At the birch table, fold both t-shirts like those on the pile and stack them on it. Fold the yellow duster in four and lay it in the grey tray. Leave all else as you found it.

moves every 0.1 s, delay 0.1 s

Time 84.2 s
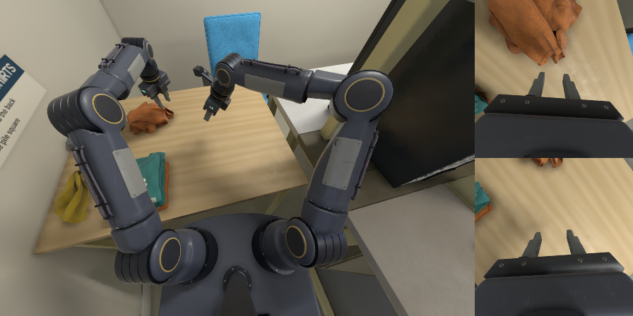C558 R473613371459588523536492593051e563554317 L419620395495599514543490590037e427556308 E495558

R507499498502500504500 L499507505500483497500
R507500497502500504500 L499508505499483497500
R507499497503500504500 L500508505499482497500
R507499497503500505500 L499509504499482498500
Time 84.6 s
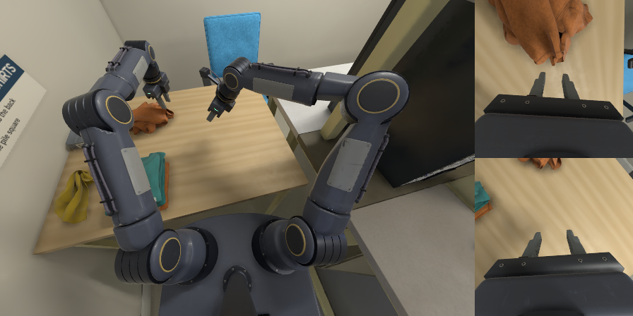C558 R476613370455585526536491593051e568553315 L418624398496599512519489597034e428560312 E495558

R507499498503500505500 L498509503499482498500
R507499498503500505500 L498509503499482498497
R507499498503500505500 L497510503499482498500
R507500498503500505500 L498509503499483498500
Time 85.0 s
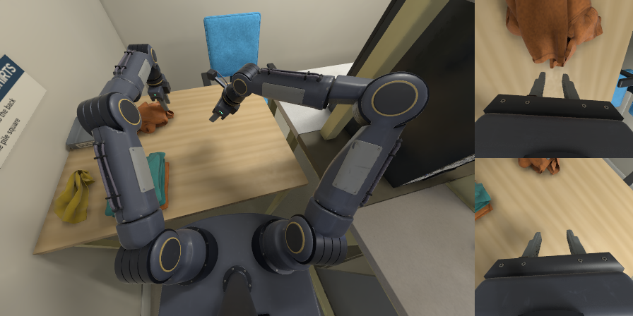C558 R478613370449581530537490592051e573552312 L418628399497599510493490599034e429565315 E495558

R506499498502500505500 L498508502500486498500
R504499498502500503500 L498505500500490498500
L499502499500495499500
hold
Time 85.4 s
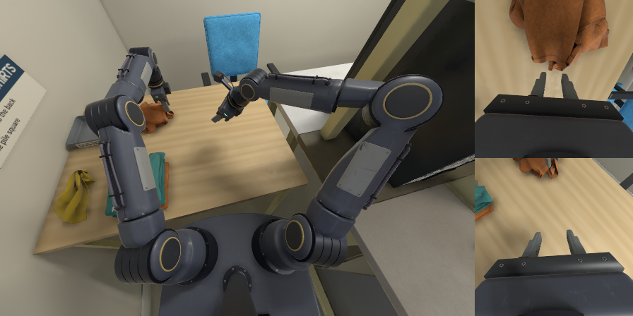C558 R480613369445577532538489592051e577551309 L416631401498600508474491596031e429568318 E495558

hold
hold
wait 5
L500503499499500500500
L500508499
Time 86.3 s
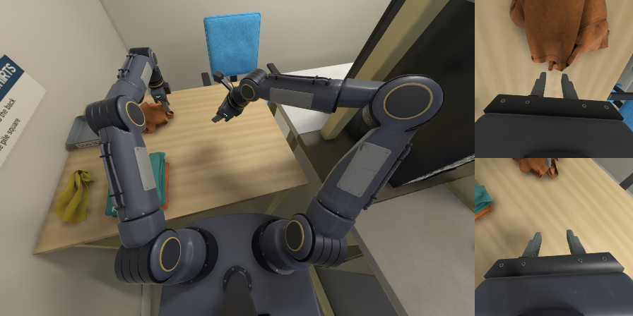C558 R480613370445577532538489592051e577551309 L416631401498600508474491596031e429568318 E495558

L499514499498500499500
L499516499498500499500
L500517499497500499500
R500499498 L500517499497500500500
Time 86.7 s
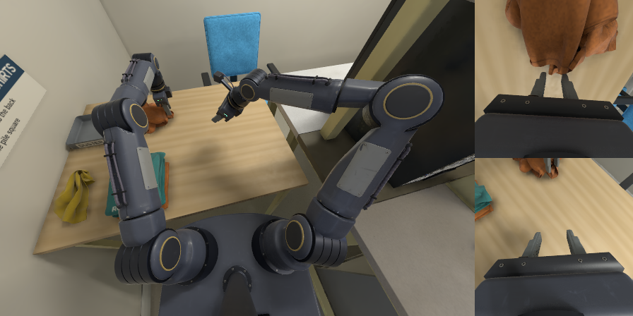C558 R480613370445577532538489592051e577551309 L416638401499600505474495596031e429573320 E495558

L500518499497500500500
L499517499498500499500
L500514499498500499500
L500509499
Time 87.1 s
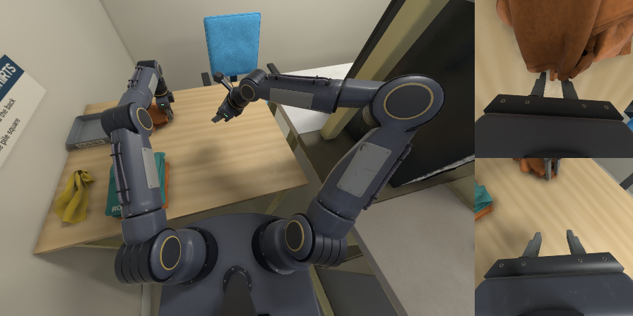C558 R480613369445577532538489592051e577551309 L416644401500600501474499597031e429577322 E495558

L501504499499500500500
L500501498
R500500500
hold
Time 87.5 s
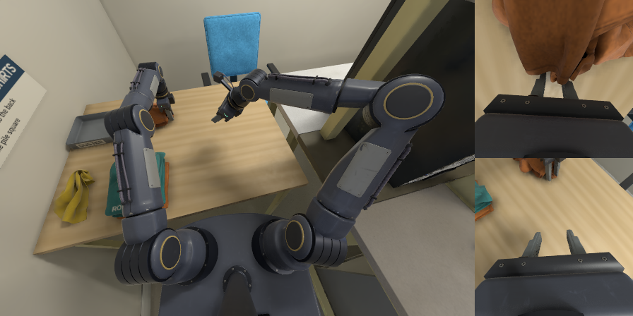C558 R480613369445577532538489592051e577551309 L416646401500600500474500597031e429579324 E495558

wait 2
R500499499
L500501499500500500494
hold
L500501499500500500489
L500501500
L500501500499500500490
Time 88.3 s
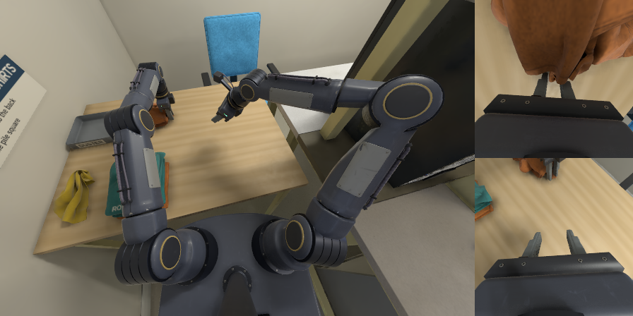C558 R480613370445577532538489592051e577551309 L416646401500600501474499597020e429579324 E495558

L500501500
L500501500500500500493
L499501501500500500493
hold
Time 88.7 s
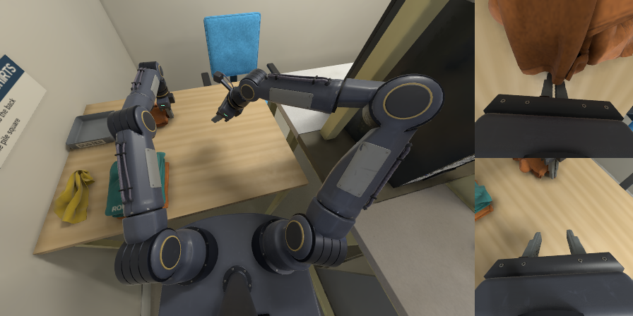C558 R480613369445577532538489592051e577551309 L416646402499600500474500597004e429581324 E495558

L500501500500500500495
hold
hold
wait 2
R506498497500500502500 L503492498502500500500
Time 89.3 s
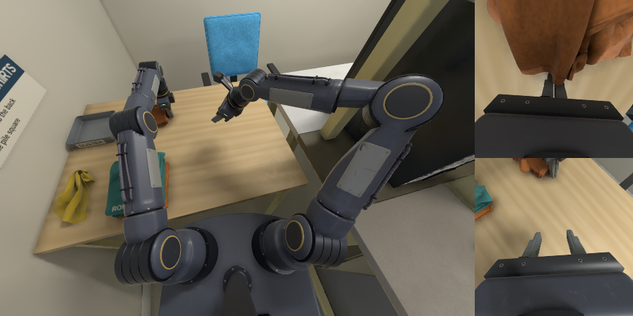C558 R480613370445577532538489592051e577551309 L415646402499600500474500597003e429582325 E495558

R512497494501500503500 L507482497503500500500
R520496492502500503500 L511469496506500501500e500470486
R523495490503500504500 L514462496507500502500
R523494489503500504500 L515458495508500502500
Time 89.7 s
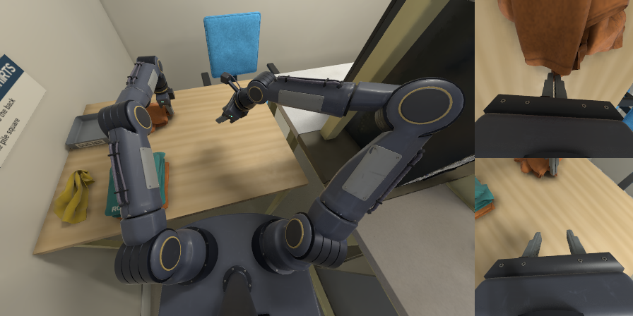C558 R486611367442574534538488592051e582550305 L418637402498600506474494596003e430574321 E495558

R521494489502500504500 L516458495508500502500
R518494490502499504500 L516459495509501501500
R517494490501499504500 L517460494509502501500
R517493490501500504500 L518459493509502501500
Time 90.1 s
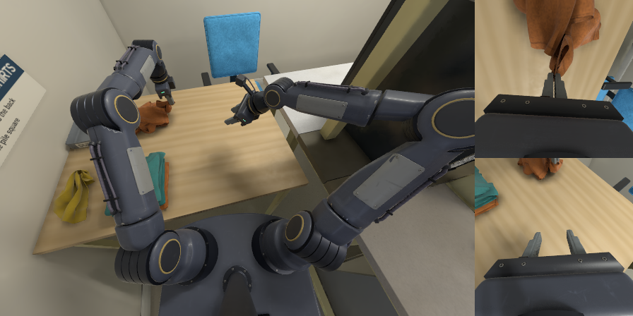C558 R495609363437569536539488591051e592550295 L426619400496598519476480595003e432557310 E495558

R516493490501500504500 L518459493509502501500
R515493490502499504500 L518461493509502501500
R514493491502499504500 L518462493508502501500
R513492490502500504500 L518460493509502501500
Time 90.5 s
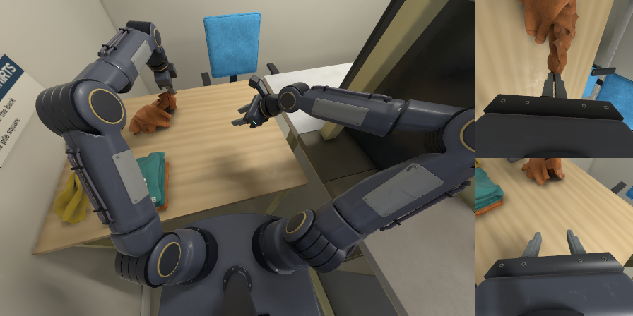C558 R501606359433564537539488591051e599551288 L434602397495595532479468592003e435547300 E495558

R512492490501500503500 L517461492509502501500
R511492490501500503500e516509488 L517459491509502500500
R510493490501499504500e516511490 L516459490509502500500
R508492491501499504500e514509490 L513459490509502501500
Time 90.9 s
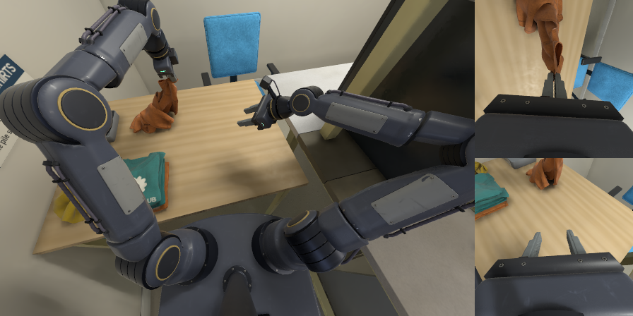C558 R505603356430561538539488591051e603552284 L440588395496591542481458589003e436541293 E495558

R506491491502500504500 L511458490509502501500
R504491490501500504500 L509457489509502501500
R504492490501499505500 L508458489510502502500
R504491490501499505500 L508457488511502502500
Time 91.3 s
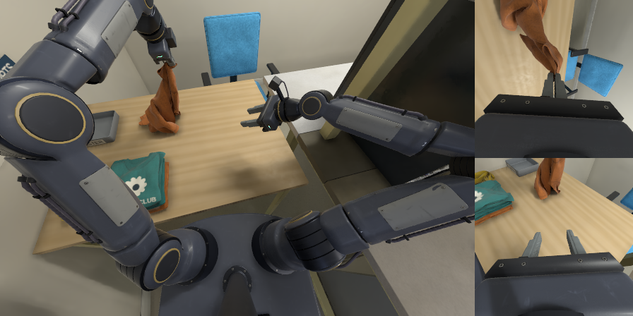C558 R508600353427556539540489591051e608555279 L444571391495585553484447583003e436537285 E495558

R504491491501499505500 L508457488510502502500
R503490492501499504500 L506457489510502501500
R502490492501499504500 L506457489510502501500
R502490491501499505500 L506457488510502502500
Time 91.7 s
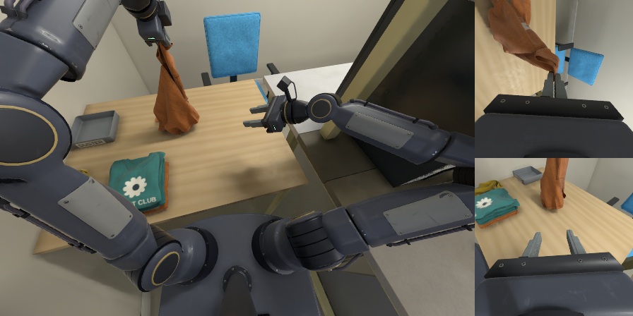C558 R510596349423550538539490592051e613559276 L447553386495576565488435575003e435533276 E495558

R502490492501500505500 L506457487510502502500
R503490493501500505500 L505456488510502501500
R502491493501499504500 L504456488510502501500
R501491493500499504500 L503456488511502502500
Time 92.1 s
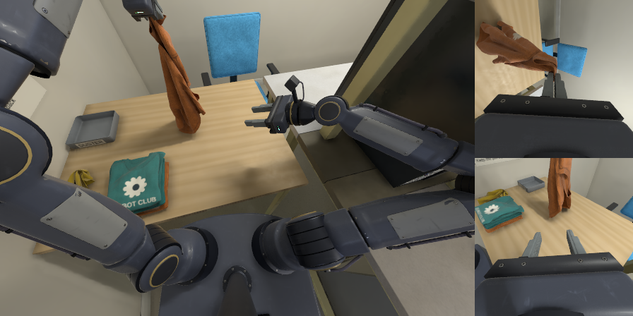C558 R511592347419544539539492592051e617563273 L450535382496566575492425566003e435531270 E495558

R500491494500500505500 L502456487512501502500
R499491494499500505500 L500456487512501502500
R499492495498500505500 L500456487512501502500
R499492495498500505500 L499456487512501502500
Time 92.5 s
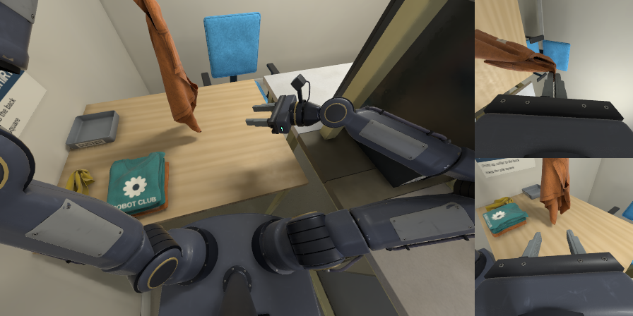C558 R511589345416539538539495592051e619567272 L451517377495553585495415553003e434531266 E495558

R498493495499500505500 L498457487513501502500
R498494496499499504500 L497465489510501502500
R498495497 L498475492507500501500
R499497499500500501500 L498487496504500500500
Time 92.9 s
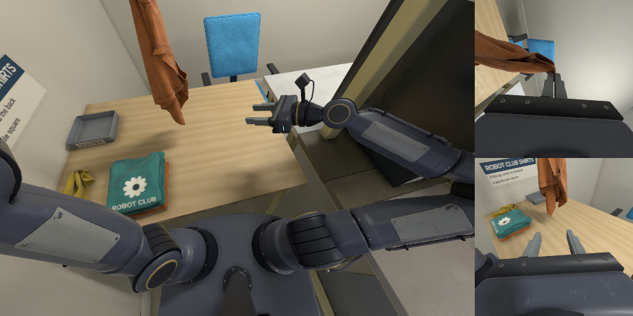C558 R511586343414535536539500592051e621570272 L450502373495540592498408540003e434530263 E495558

L499495498502500500500
hold
hold
hold
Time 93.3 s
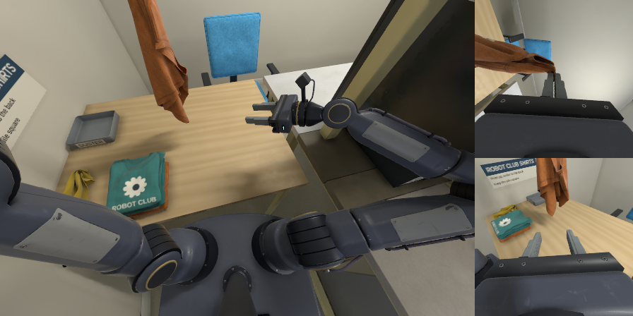C558 R510586343414534537539500592051e621570272 L450500372495538593498407538003e434530263 E495558

hold
hold
L499500498
hold
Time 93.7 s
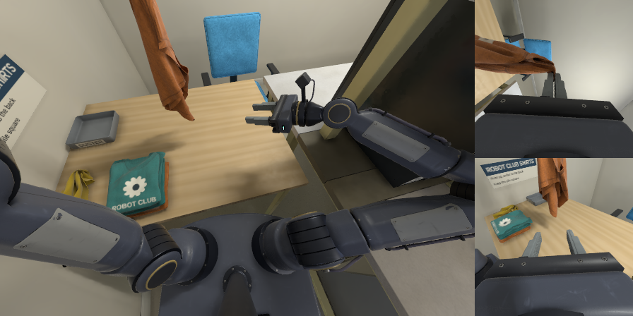C558 R510586343414534537539500592051e621570272 L450500372495538593498407538003e434530263 E495558

L498499498
hold
hold
hold
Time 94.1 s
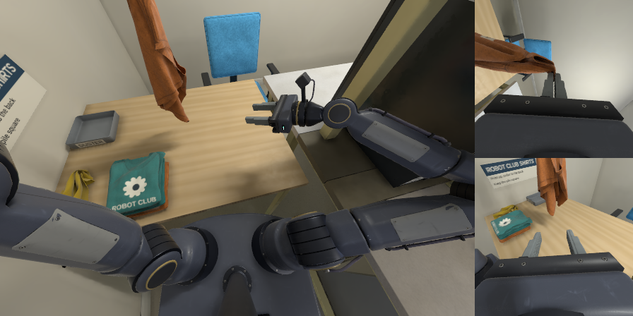C558 R510586343414534537539500592051e621570272 L450500372495538593498407538003e434530263 E495558

hold
hold
L500499499
hold
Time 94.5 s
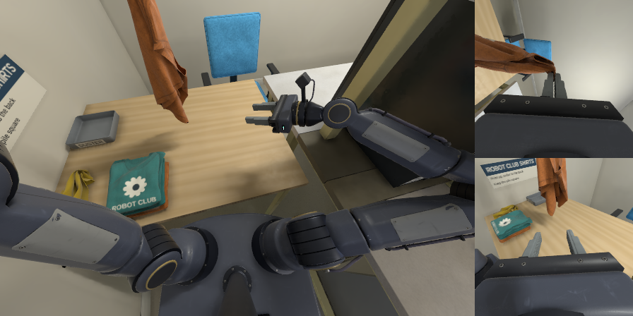C558 R510586343414534537539500592051e621570272 L450500372495538593498407538003e434530263 E495558

hold
hold
hold
hold
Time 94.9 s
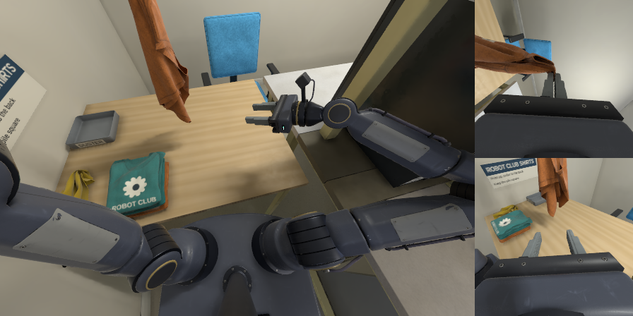C558 R510586343414534537539500592051e621570272 L450500372495538593498407538003e434530263 E495558

hold
hold
hold
hold
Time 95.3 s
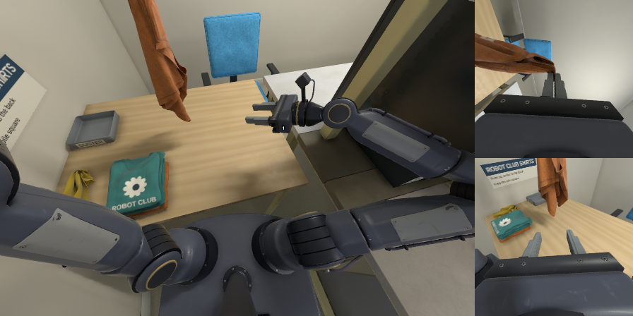C558 R510586343414534537539500592051e621570272 L450500372495538593498407538003e434530263 E495558

hold
hold
hold
R495499504500498501500
R490498511500495501500
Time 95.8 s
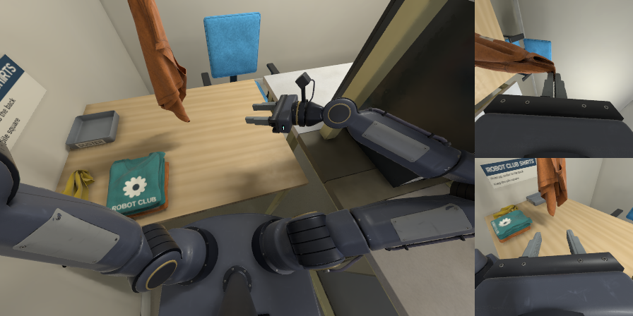C558 R510586343413534537539500592051e621570272 L450500372495538593498407538003e434530263 E495558

R485498518500492501500
R482497522501491501500
R479497523501490501500
R478497523501490501500
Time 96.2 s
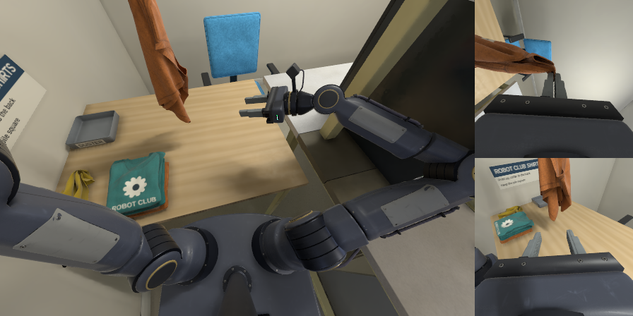C558 R504585351409532527528500596051e619574286 L450500372495538592498407538003e434530263 E495558

R478498523500491501500
R478498522500492501500
R477497523500493501500
R477497522501494500500
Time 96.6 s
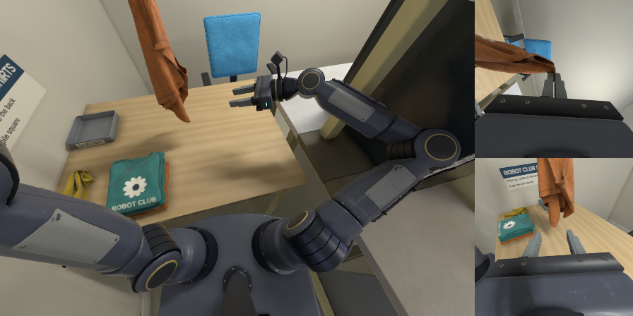C558 R494585362406531513514501599051e610580308 L450500372495538593498407538003e434530262 E495558

R477497522501495500500
R478497521500495500500
R481497517500496500500
R487498511500497500500
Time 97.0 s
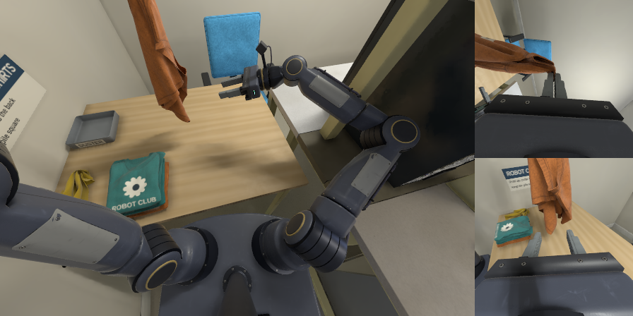C558 R486584370405531506507500600051e602583317 L450500372495538593498407538003e434530262 E495558

R494498504
R498499501
hold
hold
hold
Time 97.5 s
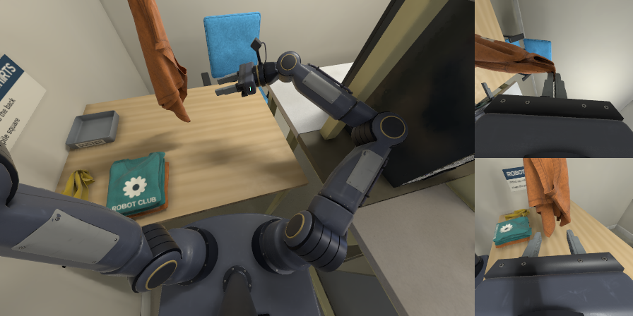C558 R483584373405531505505500600051e597583321 L450500372495538593498407538003e434530262 E495558

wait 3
Re499487495
Re497475490
Re494470488
Re493472488
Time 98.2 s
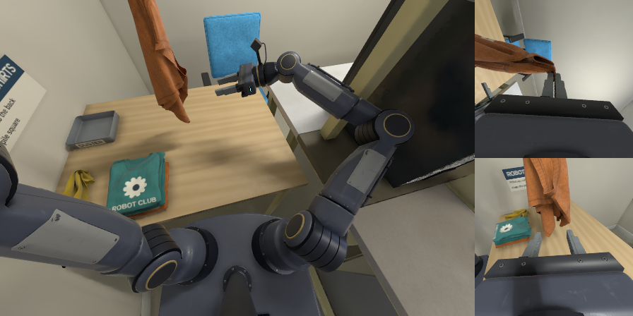C558 R483584373405531505505500600051e597579319 L450500372495538592498407538003e434530262 E495558

Re491472488
Re489473488
Re487474488
Re486475489
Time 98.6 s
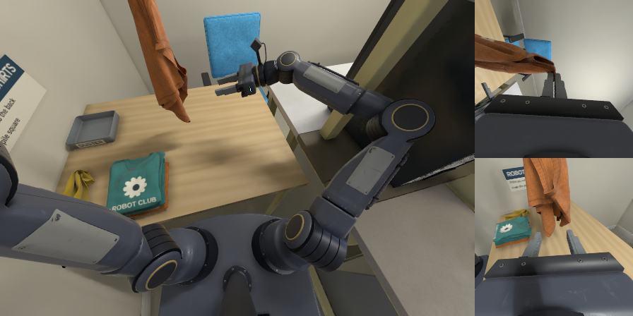C558 R483584373405531505505500600051e594567314 L450500372495538593498407538003e434530262 E495558

Re485477490
R500499499
Re495493497
R500499499
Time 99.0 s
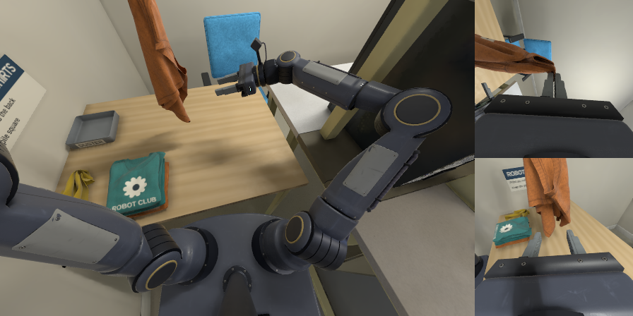C558 R483584373405531505505500600051e589558310 L450500372495538593498407538003e434530262 E495558

hold
hold
hold
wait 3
R494498501500503501500
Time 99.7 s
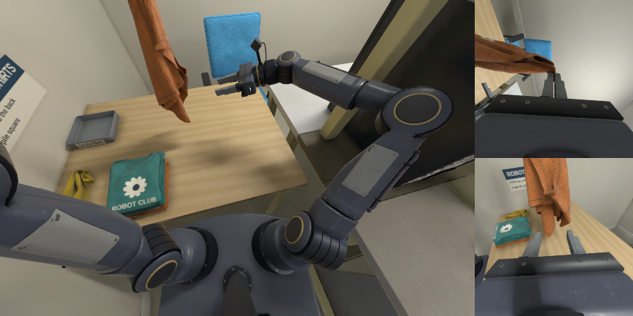C558 R483584373405531505505500600051e588557309 L450500372495538593498407538003e434530262 E495558

R487497503501505501497
R479496505501508501500
R475497506500510502500
R472498507500511503500
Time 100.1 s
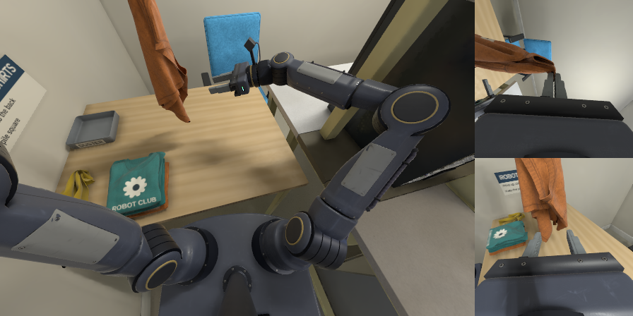C558 R477583374405529513513500599050e586556310 L450500372495538593498407538003e434530262 E495558

R472499508501511502500
R473499507501509502500
R473500507501507501500
R473503507500504501500
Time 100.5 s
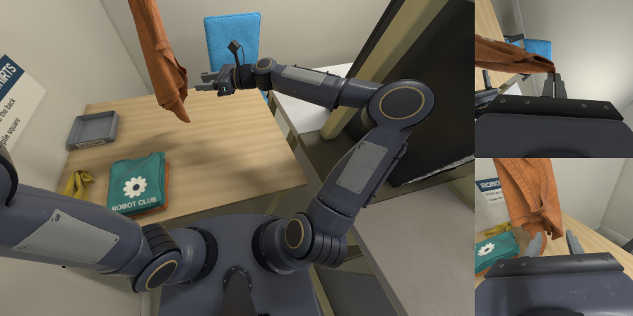C558 R464583378407526527528500596048e579556314 L450500372495538593498407538003e434530262 E495558

R474505507
R481506506500501500500
R487504503
R493502501
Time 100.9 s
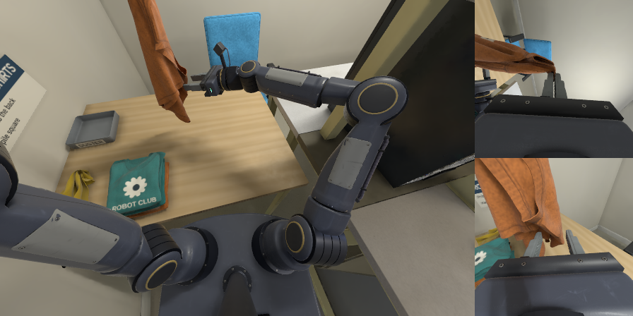C558 R456585381408526528529500596048e573557318 L450500372495538592498407538003e434530262 E495558

hold
hold
hold
R498500499
R494501500
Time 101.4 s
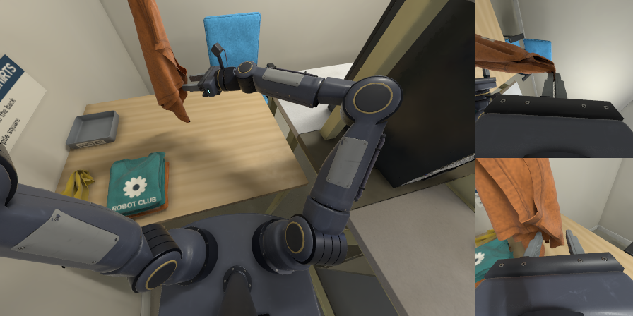C558 R455586381408526528529500596048e571558319 L450500372495538593498407538003e434530262 E495558

R490502501
R488502501
R487502501
R487503501
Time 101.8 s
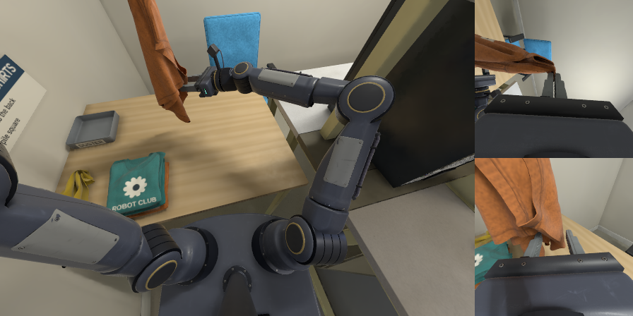C558 R451587382408526528529500596048e569558320 L450500372495538593498407538003e434530262 E495558

R490502501
R494501501
R497500500
hold
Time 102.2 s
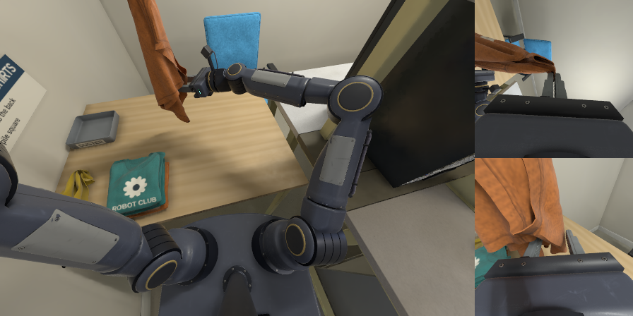C558 R447588383408526528529500596048e565560322 L450500372495538593498407538003e434530262 E495558

hold
R500499499500500500488
hold
hold
